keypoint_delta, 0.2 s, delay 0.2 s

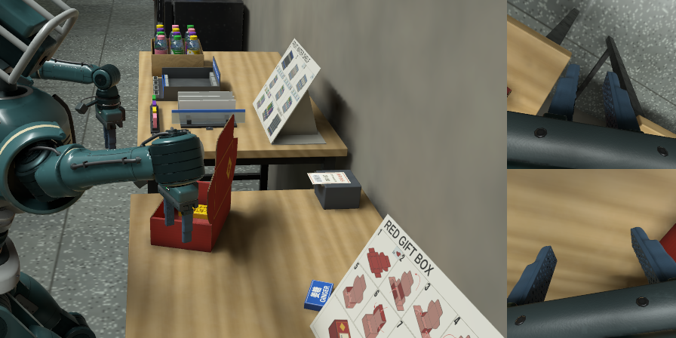R -141 756 1351, 0 100 0, -53 0 85, 78. L -386 753 1819, 1 100 0, -47 1 88, 26. Base. Camera 1682, 2 41 91, 100 -4 0

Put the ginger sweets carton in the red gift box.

R599516447520500515479501480 L500500500501500500501500500 B500500500
